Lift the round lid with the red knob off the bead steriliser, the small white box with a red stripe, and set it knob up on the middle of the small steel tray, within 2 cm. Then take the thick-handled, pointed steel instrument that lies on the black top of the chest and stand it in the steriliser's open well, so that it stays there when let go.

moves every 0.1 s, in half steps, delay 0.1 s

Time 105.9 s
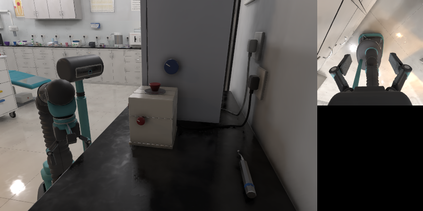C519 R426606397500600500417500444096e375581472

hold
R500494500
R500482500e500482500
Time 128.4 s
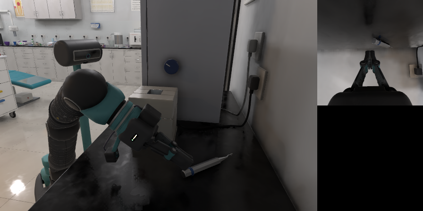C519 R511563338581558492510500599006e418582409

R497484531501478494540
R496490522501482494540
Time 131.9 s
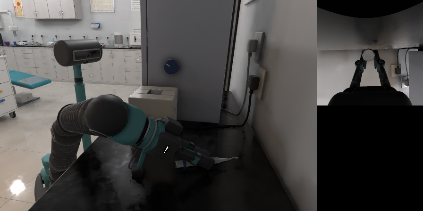C519 R523570347585550513485500599017e422584408

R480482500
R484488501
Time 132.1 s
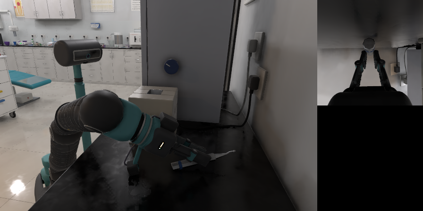C519 R521568347585550513485500599018e421584408

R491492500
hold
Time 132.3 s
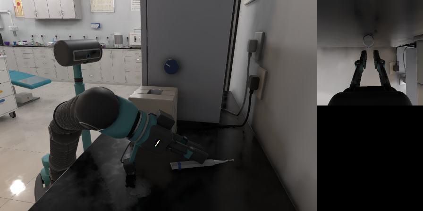C519 R520567348585550513485500599018e420583409

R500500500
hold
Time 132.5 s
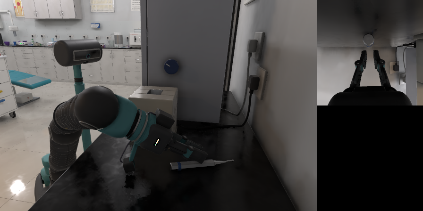C519 R520567347585550513485500599018e420584408

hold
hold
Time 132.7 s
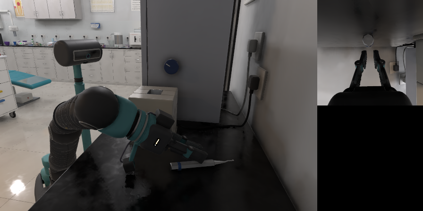C519 R520567348585550513485500599018e420583408

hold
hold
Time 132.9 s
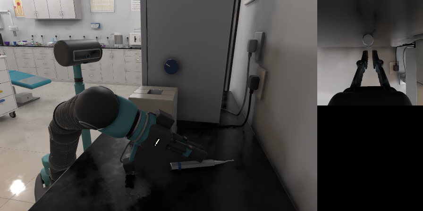C519 R520567348585550513485500599004e420583409

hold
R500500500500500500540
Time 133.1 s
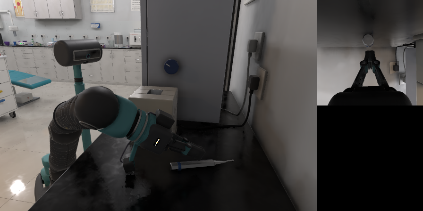C519 R520567348585550513485500599000e420583409

R500500500500500500540
R500500500500500500540
R498500499500500500540
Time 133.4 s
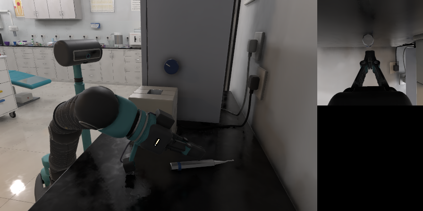C519 R520567348585550513485500599000e420583408

R498500499500500500539
hold
